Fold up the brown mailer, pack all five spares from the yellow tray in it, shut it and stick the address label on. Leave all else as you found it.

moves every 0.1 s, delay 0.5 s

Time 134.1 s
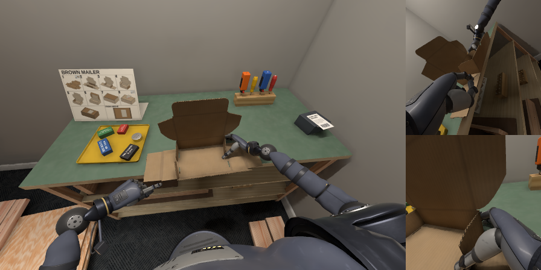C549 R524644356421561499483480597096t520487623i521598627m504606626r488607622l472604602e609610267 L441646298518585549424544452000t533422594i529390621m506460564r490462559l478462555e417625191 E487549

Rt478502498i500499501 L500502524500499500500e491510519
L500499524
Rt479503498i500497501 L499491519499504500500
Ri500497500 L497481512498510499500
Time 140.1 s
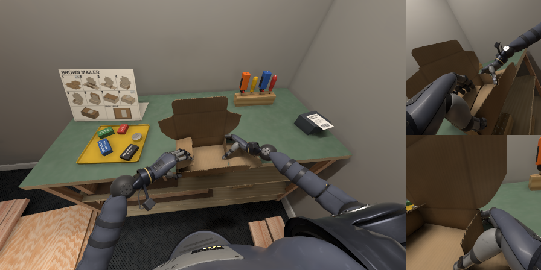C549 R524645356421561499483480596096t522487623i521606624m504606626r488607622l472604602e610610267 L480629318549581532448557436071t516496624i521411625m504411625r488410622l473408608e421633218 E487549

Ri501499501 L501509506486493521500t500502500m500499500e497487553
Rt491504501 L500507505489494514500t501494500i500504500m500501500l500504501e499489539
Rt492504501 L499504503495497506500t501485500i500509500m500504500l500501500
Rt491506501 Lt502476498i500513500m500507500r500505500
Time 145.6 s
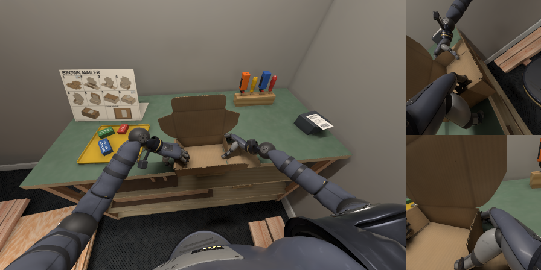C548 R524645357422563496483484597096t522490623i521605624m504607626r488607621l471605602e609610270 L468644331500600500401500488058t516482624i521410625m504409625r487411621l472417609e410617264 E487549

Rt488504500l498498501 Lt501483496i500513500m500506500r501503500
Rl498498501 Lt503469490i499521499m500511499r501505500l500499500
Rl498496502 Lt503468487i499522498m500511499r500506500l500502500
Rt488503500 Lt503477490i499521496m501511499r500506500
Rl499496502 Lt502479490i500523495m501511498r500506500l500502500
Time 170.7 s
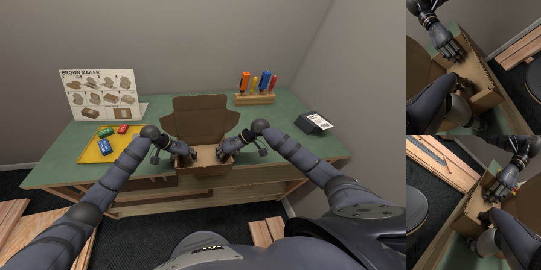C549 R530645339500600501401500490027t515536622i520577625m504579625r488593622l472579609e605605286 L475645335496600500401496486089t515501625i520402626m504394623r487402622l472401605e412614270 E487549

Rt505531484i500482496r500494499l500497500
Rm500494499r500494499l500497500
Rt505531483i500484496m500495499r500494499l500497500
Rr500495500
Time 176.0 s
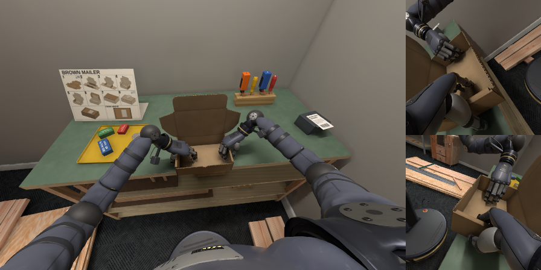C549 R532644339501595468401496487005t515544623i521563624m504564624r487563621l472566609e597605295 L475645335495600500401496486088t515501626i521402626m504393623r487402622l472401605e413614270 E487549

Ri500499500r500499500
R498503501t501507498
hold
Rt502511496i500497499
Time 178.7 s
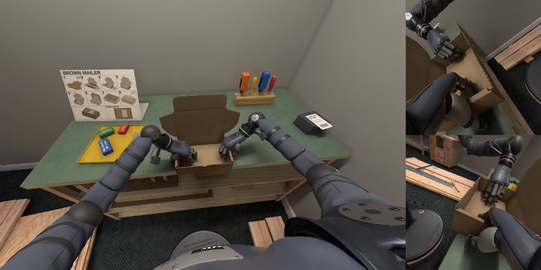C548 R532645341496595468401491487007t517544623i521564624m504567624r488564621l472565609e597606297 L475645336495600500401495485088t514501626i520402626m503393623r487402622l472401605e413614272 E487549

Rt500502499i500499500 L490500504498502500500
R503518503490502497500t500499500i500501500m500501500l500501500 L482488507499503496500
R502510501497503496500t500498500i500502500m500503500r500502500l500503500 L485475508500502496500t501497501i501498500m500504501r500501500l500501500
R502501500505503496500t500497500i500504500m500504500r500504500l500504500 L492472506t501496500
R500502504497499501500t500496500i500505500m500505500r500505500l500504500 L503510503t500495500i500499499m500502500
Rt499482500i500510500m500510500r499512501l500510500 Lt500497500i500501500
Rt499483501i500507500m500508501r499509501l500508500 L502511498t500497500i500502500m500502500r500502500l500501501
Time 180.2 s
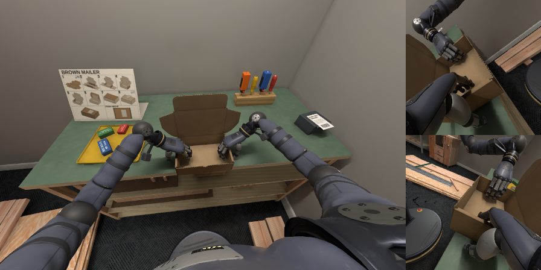C549 R532645340495595470401491487037t516523624i521574625m504576625r487576621l472577609e598606294 L470642335499600500401499488074t515493626i521404627m504403625r488405622l472404606e410613269 E487549

R503501496506502496500 L497477503t500492500i500511500m500505500r500505500l500507499
R502491496512501497500 L498482503t500498500i500505500m500504500r500503500l500504500
R498481497516502498500 Lt500497500i500504500l500503500
R493477500517502499500l500499500 Lt500497499i500503499m500503499
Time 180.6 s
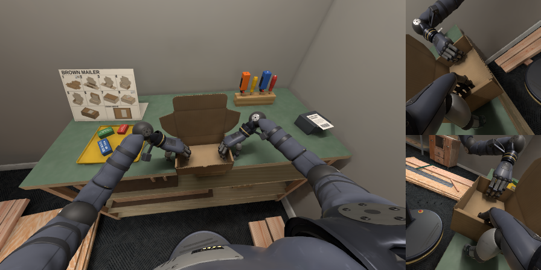C549 R532645340495594467401491488035t515522624i521572625m504572625r488572621l472576609e597606295 L470642335499600500401499488060t515490625i521413626m504416625r488418622l473415610e410613269 E487549

R491479504516502499500 Lt500498500i500501500m500500499
R494488505510501499500l500499500 Lm500499500
hold
R500500501
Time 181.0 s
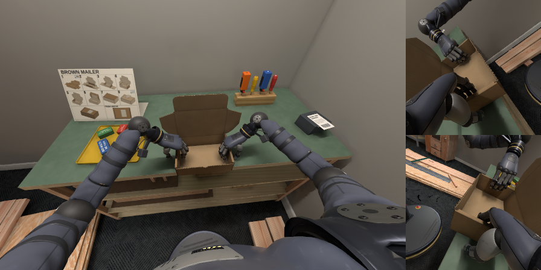C549 R533643338498597476401496490035t515522624i521572625m504572625r488572621l473576609e601604290 L469635334499600500401499488039t515480625i521427626m504427626r488426622l473425609e408611270 E487549

hold
hold
hold
R499500499
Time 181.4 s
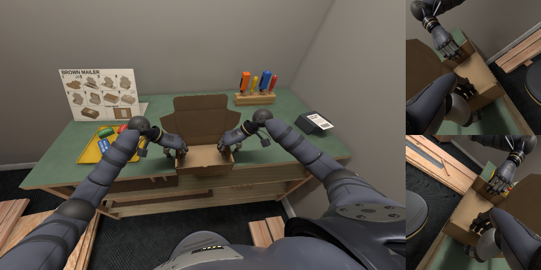C549 R530635341500600498400500492035t515522624i521572625m504572625r488572621l473575609e606602289 L469635335499600500401499488035t515478625i521428626m504428625r488428622l473425609e409611271 E487549

R499500498 L499500499
hold
R500500498
R500500499
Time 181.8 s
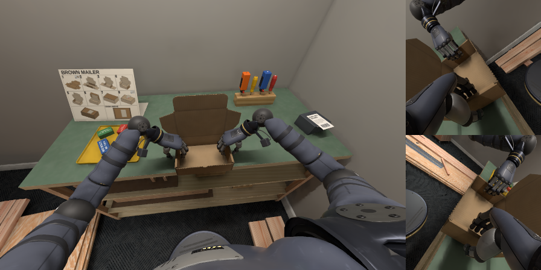C549 R530635341500600499400500492035t515522624i521572625m504572625r488572621l473575609e605602289 L469635335499600500401499488036t515478625i521428626m504428625r488428622l473425609e408611271 E487549

hold
Rt500504500i500496500m500495500r500496500l500496500 Lt500494500i500506500m500505500r500506500l500505500
hold
Ri500496500m500495500r500496500l500495500 Lt500494500i500507500m500505500r500506500l500505500
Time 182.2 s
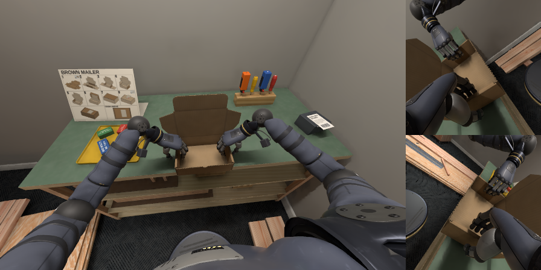C549 R530635340500600498400500492035t515522624i521572625m504572625r488572621l473575609e605602289 L469635334499600500401499488036t515478625i521428626m504428625r488428622l473425609e408611270 E487549

Rt500503500i500496500m500495500r500496500l500495500 Lt500495500i500506500m500505500r500506500l500505500
Rt500503500i500496500m500495500r500496500l500495500 Lt500495500i500506500m500505500r500506500l500505500
Ri500496500m500495500r500496500l500495500 Lt499495500i500507500m500505500r500506500l500505500
Rt500503500i500496500m500495500r500496500l500494500 Lt499495500i500507500m500505500r500506500l500505500
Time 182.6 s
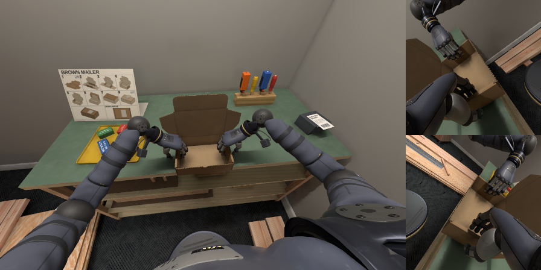C549 R530635340500600498400500492030t515524624i521570625m504569625r488570621l472573609e605602289 L469635334499600500401499488030t515475625i521431626m504430625r488431622l473428609e408611270 E487549

Rt500503500i500496500m500495500r500496500l500494500 Lt500495500i500507500m500505500r500506500l500505500
Rt499503500i500496500m500495500r500496500l500494500 Lt500494500i500502499m500505500r500506499l500505500
Rt499504500i500496500m500499500r500496500l500494500 Lt500499499m500505500r500501499l500505500
Rt500504500i500495500r500496500l500494500 Lm500505500l500505500
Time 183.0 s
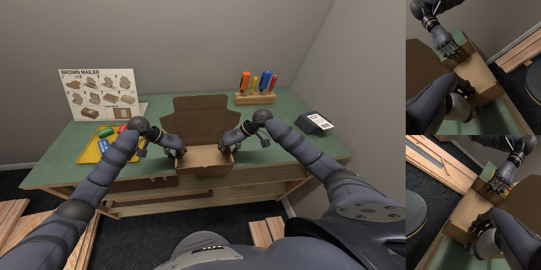C549 R530635340500600498400500492021t515528624i521564625m504563625r488565621l472566609e605602289 L469635334499600500401499488016t516469625i521438626m504437625r488438622l473434609e408611270 E487549

Rt500504500i500495500m500501499r500496500l501499500 Lt501492498i500506499m500501499r500502499l500506500
Rt500504500i501500500r500495500 Lt501485496i500509498m500502498
Rt500504500i500501500r500501500 Lt502479493i499511496m500504497l501502499
Rt500504499i500496499m500498500r500498499l500498499 Lt502479493r501503499l501503499
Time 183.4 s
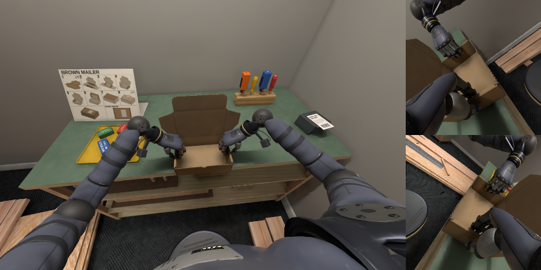C549 R530635340500600498400500492013t515531624i521560625m504558626r488560621l472559609e605602289 L469635335499600500401499488008t515465625i521443626m504442626r487443622l472441609e408611270 E487549

Rt501510496i499492497m500497499 Lt502480493
Rt502515494i499489496m500495498 Lm501504498l501503499
Rr501497499 Li500511496
Rt502515495m500497499
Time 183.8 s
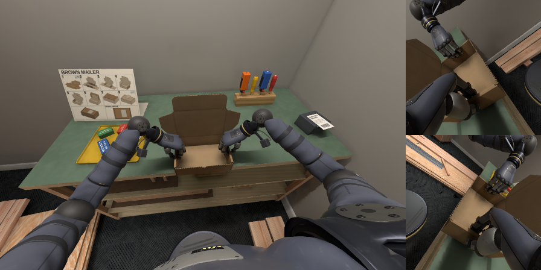C549 R530635340500600499400500492009t515535624i521558626m504559625r487557622l473557610e605602289 L469635334499600500401499489006t515464625i521445626m504443625r487443622l472444610e408611270 E487549

Rl501498500
hold
hold
hold
hold
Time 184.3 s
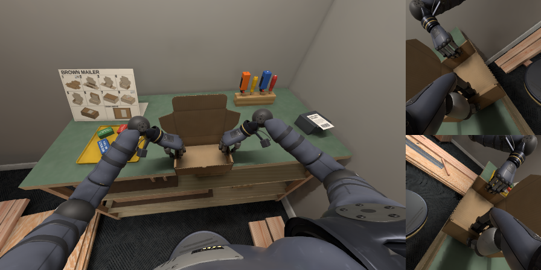C549 R530635340500600498400500492005t515536624i521556625m504557624r488557622l472557609e605602289 L469635334499600500401499489005t515464625i521444626m504443625r488443622l472444610e408611270 E487549

R500497500 L499497500
R501486500 L499486500
R500474500 L498474499
R495465498500500500500 L494465495500498499500
R489462495500499500500 L488462491
R480464491500497500500 L480464486500497500500
R474469489500496499500 L474469481500495500500
R469474488500496500500t501514495l501497499 L470474477500494500500
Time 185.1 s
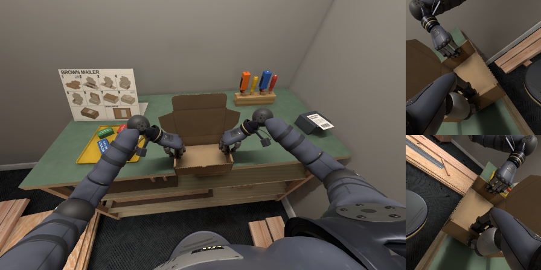C549 R530632340500600498400500492005t515537624i521556625m504557625r488557622l472557610e605601290 L469632334499600500401499489005t515464625i521444626m504443625r488443622l472444610e408610271 E487549

R467479486500496500500 L468479475500494500500l502503499
R466483485500495500500 L467483474500494500500
R468487487500495500500 L469487476500495500500
R481493492 L481493486499497500500
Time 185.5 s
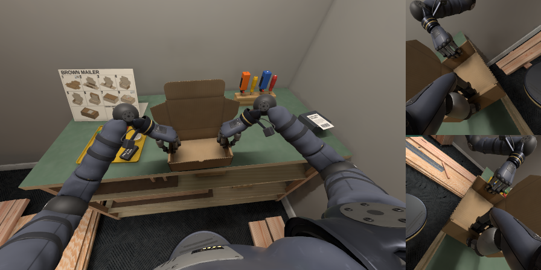C549 R525618338500600499401500489005t515537624i521556625m504557625r488557622l472557610e603598296 L464617331500600500401500487005t515464625i521444626m504443625r488443622l472444610e403606272 E487549

R494498497
hold
hold
L500499499 B500500498
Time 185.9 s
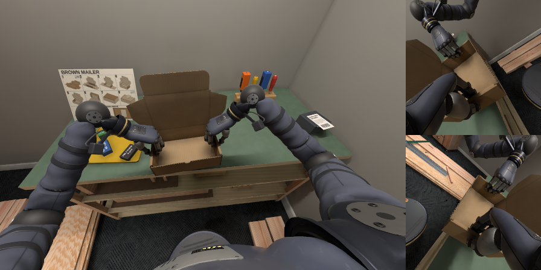C549 R511608332501600499402500482005t515537624i521556625m504557625r488557622l472556610e593598305 L451608321500600500402500478005t515464625i521444626m504443625r488443622l473444610e392603264 E487549

R499499500 B502500488
B505500471
R502500501 L501500502 B508500454
R504501502 L503501503 B509500443
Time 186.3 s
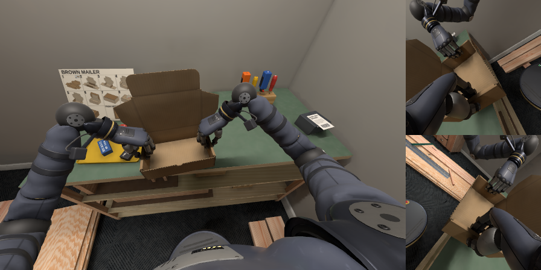C549 R506606330501600499402501479005t515537624i521556625m504557625r488557622l472556610e588598308 L446606317500600499403500476005t515464625i521444626m504443625r488443622l473444610e389603260 E487549

R504501502 L503500502 B510499440
B510499444
B508500455
B505500472
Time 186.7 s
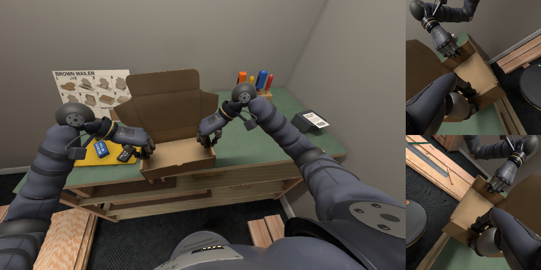C549 R506606330501600499402501479005t515537624i521556625m504557625r488557622l472556610e589598309 L446606317500600500403500476005t515464625i521444626m504443625r488443622l473444610e390603261 E487549

R499499499 L498500498 B504500491
R498499499 L497500498 B512500511
L497500499 B527501529
B539501540
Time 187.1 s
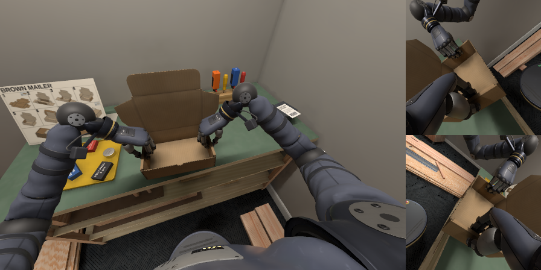C549 R506606330500600499402500479005t515537624i521556625m504557625r488557622l472556610e588598307 L446606317499600499403499476005t515464625i521444626m504443625r488443622l473444610e389603260 E487549

L496503506500499499500 B542502541
B535501534
Lt503481493i499510496 B520500519
hold
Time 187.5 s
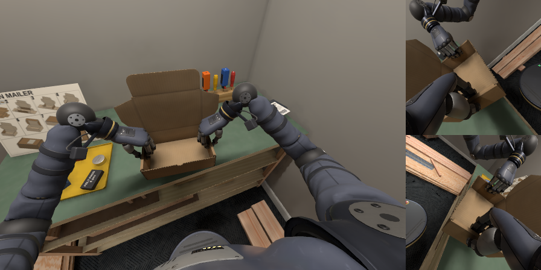C548 R506606331500600499402500479005t515537624i521556625m504557625r488557622l472556610e588598309 L446606317499600500403499476005t515464625i521444626m504443625r488443622l473444610e388603261 E487549

hold
hold
hold
hold
